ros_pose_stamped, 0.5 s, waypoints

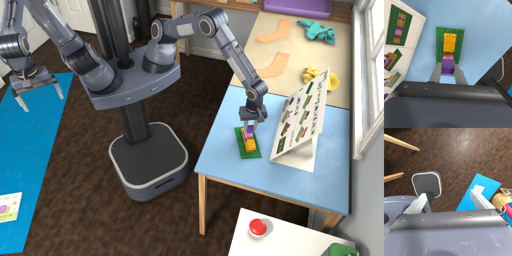R 301 -400 1182, 0 0 -100, 0 -100 0, 110. L 587 334 874, 0 0 -100, -44 -90 0, 31. Base. Camera 1221 -316 1886, -57 32 -75, 51 86 -3
right_pose: {position: {x: 0.3007, y: -0.4004, z: 1.1820}, orientation: {x: -1.000, y: 0.000, z: 0.001, w: 0.000}}
right_gripper: {position: 0.1100}
left_pose: {position: {x: 0.5866, y: 0.3343, z: 0.8737}, orientation: {x: -0.974, y: 0.227, z: -0.001, w: 0.002}}
left_gripper: {position: 0.0306}
base: {forward: 0.0000, left: 0.0000, turn_left: 0.000}

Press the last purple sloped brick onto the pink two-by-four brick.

left_pose: {position: {x: 0.5838, y: 0.3361, z: 0.8610}, orientation: {x: -0.974, y: 0.227, z: -0.001, w: 0.002}}
left_gripper: {position: 0.0003}
base: {forward: -0.0001, left: -0.0001, turn_left: 0.000}
